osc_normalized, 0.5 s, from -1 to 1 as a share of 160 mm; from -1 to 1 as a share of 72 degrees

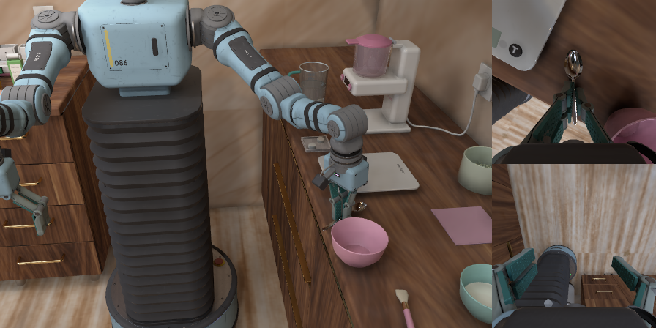R 553 -212 83, 0 0 -100, 0 -100 0, 120. L 481 466 20, -7 10 -99, 86 52 0, 5. Camera 1243 185 640, -84 7 -53, 9 100 -1

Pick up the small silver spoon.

[0.000, 0.000, 0.000, 0.000, 0.000, 0.000, -1.00, 0.022, -0.028, 0.025, -0.001, -0.001, -0.122, 1.00]
